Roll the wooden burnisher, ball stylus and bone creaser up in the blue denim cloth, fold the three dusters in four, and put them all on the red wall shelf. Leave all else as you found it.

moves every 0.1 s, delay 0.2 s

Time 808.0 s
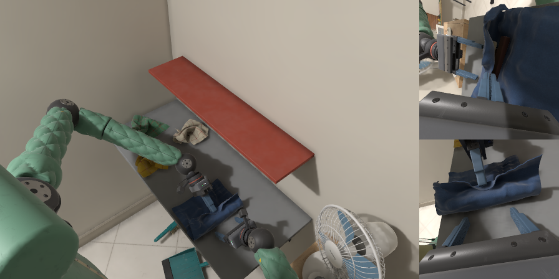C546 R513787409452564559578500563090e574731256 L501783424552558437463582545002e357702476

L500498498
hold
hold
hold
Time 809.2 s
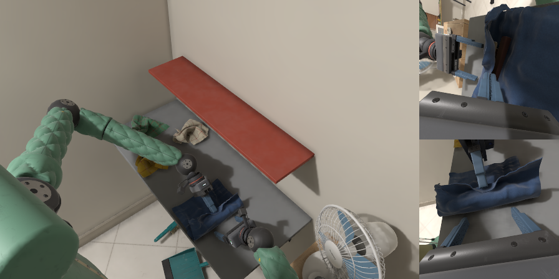C546 R512785409452565559578500563094e575731257 L501783423552558437463582545002e357703476

R491491508497500498500
R492492509497500498500
R492494508497500497500
R492495509497500497500
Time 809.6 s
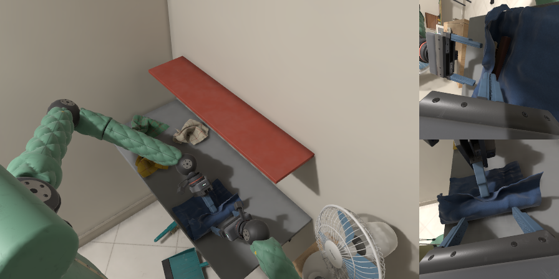C546 R509782413454568557578500562099e576728263 L501783423552558437463582545002e357703476

R492496508496500497500
R494497507497500497500
R495497504498500498500
R497498501
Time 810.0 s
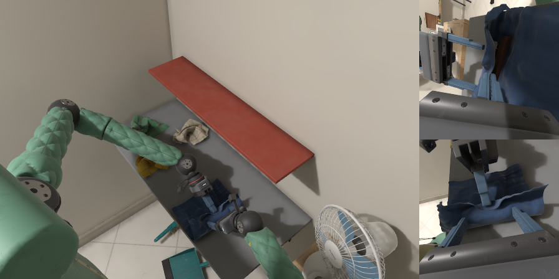C546 R506780417457572554578500562099e576726270 L501783423552558437463582545002e357702476

R498498500499500500500
R499498499
hold
hold
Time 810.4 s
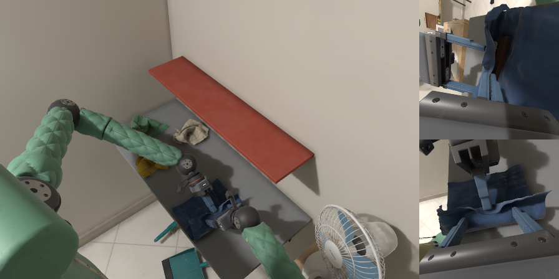C546 R505780418458574552578500562099e575725273 L501783423552558437463582545002e357702476

hold
L499499499500501500506
L499499500
L498498501500501500509
L497498502
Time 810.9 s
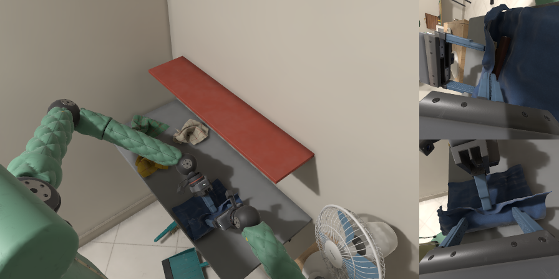C546 R505780418458574552578500562099e575725273 L501783423551558436464582545002e357703476

L496498503500500500505
L495498505
L494498506500500500504
L493498507
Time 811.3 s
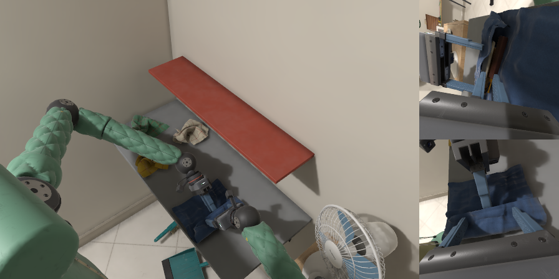C546 R505780418458574552578500562099e575725273 L500782425551558436464582545016e356702476

L493497508501500500505
L492495509504500502500
L491493510506500504505e501487504
L491491510507500506500
